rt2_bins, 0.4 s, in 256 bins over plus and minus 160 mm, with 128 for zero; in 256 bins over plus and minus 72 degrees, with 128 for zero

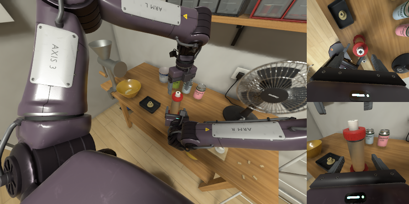R 503 134 116, 88 39 -26, 40 -91 0, 85. L 524 151 240, 0 0 -100, 79 -61 0, 85. Base. Camera 124 44 570, 58 37 -73, 54 -84 0

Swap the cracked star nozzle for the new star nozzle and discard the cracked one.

0 82 93 139 128 128 128 57 91 128 147 128 128 150 58 128 128 128
